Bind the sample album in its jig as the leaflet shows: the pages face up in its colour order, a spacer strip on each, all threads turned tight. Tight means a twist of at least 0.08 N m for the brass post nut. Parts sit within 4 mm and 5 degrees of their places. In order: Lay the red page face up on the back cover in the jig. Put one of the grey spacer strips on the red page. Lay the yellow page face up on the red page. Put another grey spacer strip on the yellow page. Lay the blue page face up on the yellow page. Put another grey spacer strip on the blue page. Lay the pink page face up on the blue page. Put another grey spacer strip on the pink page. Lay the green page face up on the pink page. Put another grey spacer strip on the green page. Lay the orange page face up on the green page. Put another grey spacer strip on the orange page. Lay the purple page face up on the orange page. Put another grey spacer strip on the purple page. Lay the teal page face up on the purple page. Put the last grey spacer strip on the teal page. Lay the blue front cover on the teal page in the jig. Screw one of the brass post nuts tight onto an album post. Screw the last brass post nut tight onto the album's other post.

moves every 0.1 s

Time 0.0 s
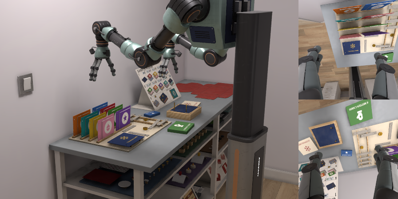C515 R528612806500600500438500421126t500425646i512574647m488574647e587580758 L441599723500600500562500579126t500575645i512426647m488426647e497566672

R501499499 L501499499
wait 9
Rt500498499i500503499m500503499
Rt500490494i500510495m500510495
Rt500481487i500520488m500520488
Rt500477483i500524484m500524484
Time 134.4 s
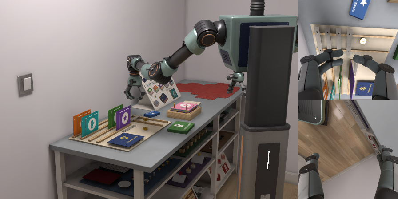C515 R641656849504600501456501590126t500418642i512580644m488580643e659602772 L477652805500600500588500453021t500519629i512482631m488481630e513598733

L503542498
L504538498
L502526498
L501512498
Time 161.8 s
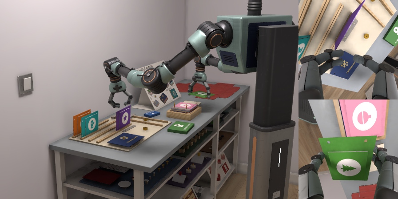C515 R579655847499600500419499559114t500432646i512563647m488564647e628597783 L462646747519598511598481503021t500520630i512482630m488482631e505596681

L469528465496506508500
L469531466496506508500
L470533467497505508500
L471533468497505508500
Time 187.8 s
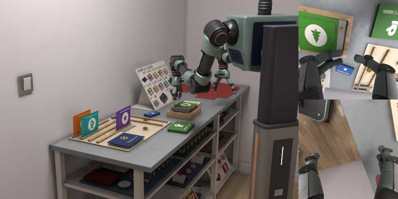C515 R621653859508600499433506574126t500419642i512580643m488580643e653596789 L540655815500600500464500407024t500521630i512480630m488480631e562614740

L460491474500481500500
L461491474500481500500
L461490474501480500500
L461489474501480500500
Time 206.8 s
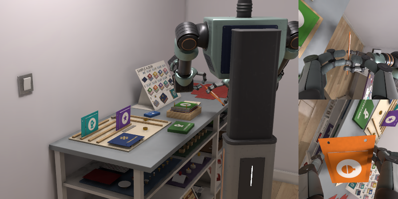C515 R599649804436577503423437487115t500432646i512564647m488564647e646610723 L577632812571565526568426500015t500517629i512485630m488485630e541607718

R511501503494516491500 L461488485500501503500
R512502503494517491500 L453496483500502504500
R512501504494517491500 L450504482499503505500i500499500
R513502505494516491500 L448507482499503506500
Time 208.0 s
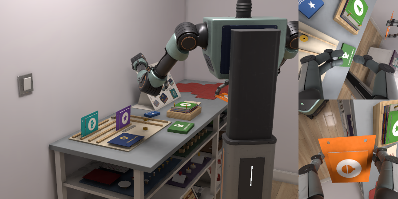C515 R615653811475596511422473557115t500432646i512564647m488564647e641606726 L517638789555582516583445493020t500520629i512482630m488482630e500606703

R513501505494517491500 L453504469499504508500
R513502505494516491500 L454504468499504508500
R513502505494516491500 L455504467499504508500
R514502505494516491500 L455504467498504508500
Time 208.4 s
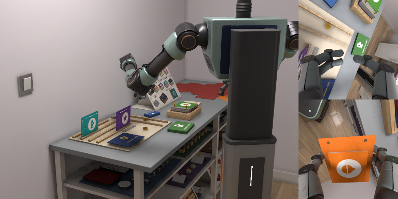C515 R621654814492600505438491578115t500432646i512564647m488564647e640601731 L494640775545588512589456489020t500520629i512482630m488482630e487601692

R513502504494515492500 L456504467498503508500
R510501503496512494500 L456503468499503508500
R508501502497508496500 L455503467499504508500
L456504467499504508500
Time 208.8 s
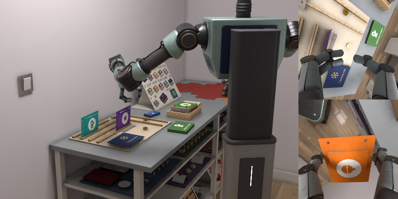C515 R625655815500600499450500587115t500432646i512564647m488564647e640596737 L475642762536593508593466485020t500520629i512482630m488482630e476593681

R502498500500501499500 L456504467499503509500
L456504466499503509500
L455503466499504508500
L455504466498504508500
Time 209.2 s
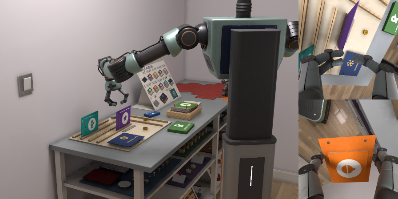C515 R625655815500600500451501587115t500432646i512564647m488564647e640595737 L458644750526596506595476481020t500520629i512482630m488482630e467581670

L457503468498503508500
L456504466499504509500
L455503466499504509500
L456503466499503508500
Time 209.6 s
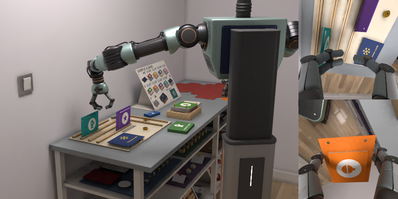C515 R625655816500600500450501587115t500432646i512564647m488564647e640595737 L439647737514599503596487476020t500520629i512482630m488482630e462567665

L456503467499503508500
L458503468499504508500
L461503470499503508500
L469502475499503506500
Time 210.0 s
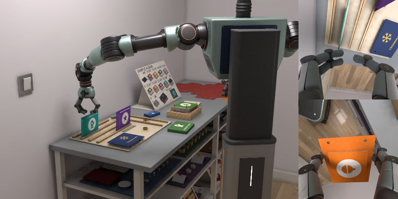C515 R625655815500600500450500587115t500432646i512564647m488564647e640595737 L418649723503600501596498471020t500520629i512482630m488482630e460557664

L479500481499502504500
L491499489
L498498495
L502498498500500501500
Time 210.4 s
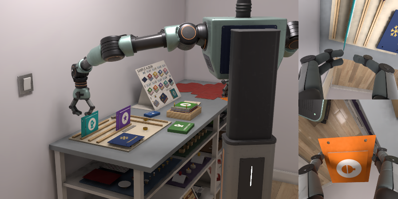C515 R625655815500600500450500587115t500432646i512564647m488564647e640595737 L413649720500600500595500470020t500520629i512482630m488482630e459557664

hold
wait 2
R501499498
B501499503
B503496513
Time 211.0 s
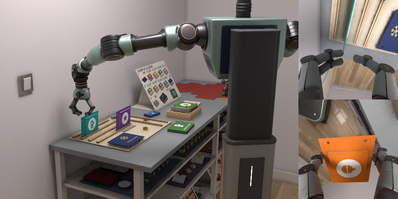C515 R624655815500600500450500587115t500432646i512564647m488564647e640595737 L414649719500600500595500470020t500520629i512482630m488482630e459556664

B506491527
B510486541
B514482553
B516480563
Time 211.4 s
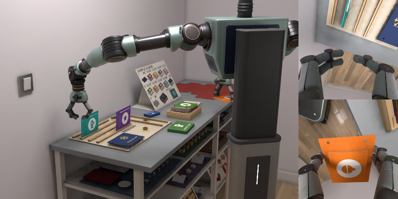C515 R614655820500600500443500582115t500432646i512564647m488564647e636595746 L412650706500600500598500479020t500520629i512482630m488482630e464556653

B518478570
B519476576
B520475578
B519476577
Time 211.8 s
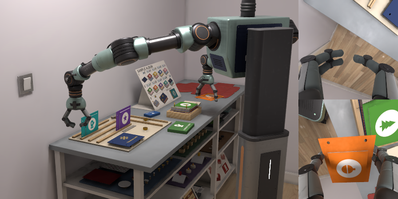C515 R588655828500600500427501569115t500432646i512564647m488564647e624595760 L414649675500600500600500499020t500520629i512482630m488482630e476556633

B518478571
B516480565
B514482557
B511486544
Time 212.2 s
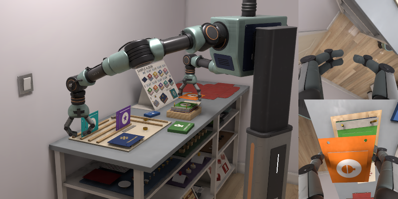C515 R562655831501600500415501553115t500432646i512564647m488564647e612595770 L422649646500600500598500519020t500520629i512482630m488482630e490556617

B508490531
B504495516
hold
hold
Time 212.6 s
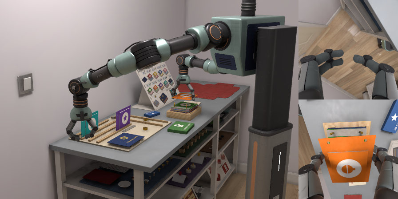C515 R552656831501600500411501546115t500432646i512564647m488564647e607595773 L427649636500600500596500527020t500520629i512482630m488482630e495556613

hold
hold
hold
hold
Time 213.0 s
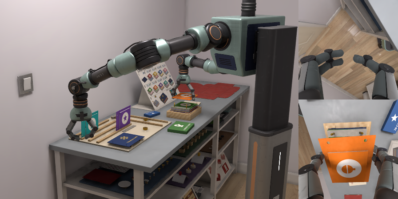C515 R552655830501600500411501546115t500432646i512564647m488564647e607595773 L426650635500600500596500527020t500520629i512482630m488482630e495556613

hold
hold
hold
R502499500 L501499494500500501500
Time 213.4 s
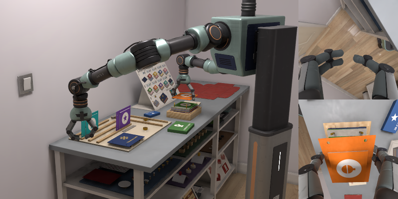C515 R552655830500600500411500546115t500432646i512564647m488564647e607595773 L426650635500600500596500527020t500520629i512482630m488482630e495556613

L499499491500499502500
L500499493
hold
hold
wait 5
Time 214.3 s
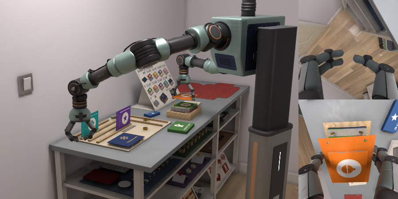C515 R552655831501600500411501546115t500432646i512564647m488564647e607595773 L425650633498600500596502527020t500520629i512482630m488482630e495555613

hold
R502499500
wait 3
R501502496500501500500
R499505493501502499500
R498506491501502499500
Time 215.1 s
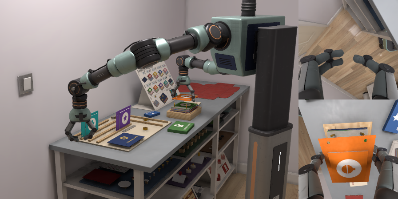C515 R552657830501600500412501547115t500432646i512564647m488564647e607596772 L425650633498600500596502527020t500520629i512482630m488482630e495555613

R498505492501502499500
R499507495
R501509498
R502510500
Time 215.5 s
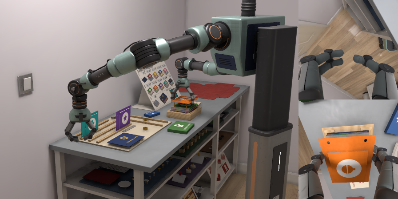C515 R551661827502600501413502549115t500432646i512564647m488564647e606596771 L425650633498600500596502527020t500520629i512482630m488482630e495555613

R502509500 L503497499
R501505500
hold
hold
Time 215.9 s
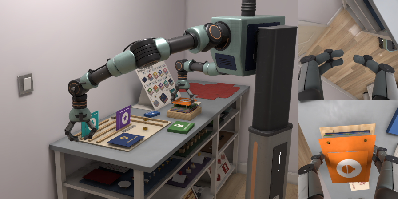C515 R551663828502600501413501549115t500432646i512564647m488564647e606596772 L425650633498600500596502527020t500520629i512482630m488482630e495555613

R502499499
hold
R502500499
R502504499
R502508499501500500500
